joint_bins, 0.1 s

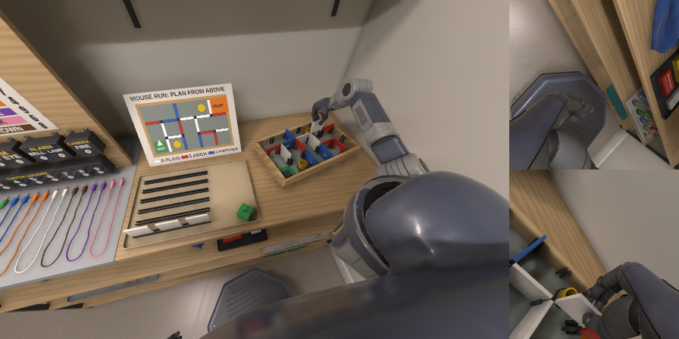R joints 69 70 -61 59 63 -64 -30, 562 -573 985, 2 -22 -98, 99 10 0, 4, tips 15 38 125, 24 57 125, 6 56 126, -10 40 64, -21 39 58. L joints 2 -24 61 66 53 -98 -2, 99 250 686, 6 -99 -14, -40 -15 90, 96, tips 15 12 123, 21 -106 124, 4 -106 125, -13 -107 122, -28 -104 102. Torso joints 613. Base. Head -25 52. Camera 100 -33 1466, 55 -26 -79, -42 -91 0

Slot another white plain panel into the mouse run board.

127 128 130 124 131 127 125 1 128 128 128 128 128 128 128 128 128 128 128 128 128 128 128 128 128 128 128 128 128 128 255 128 128 128 128 128 128 128 128 128 128 128 128 128 128 128 128 128 128 128 128 128
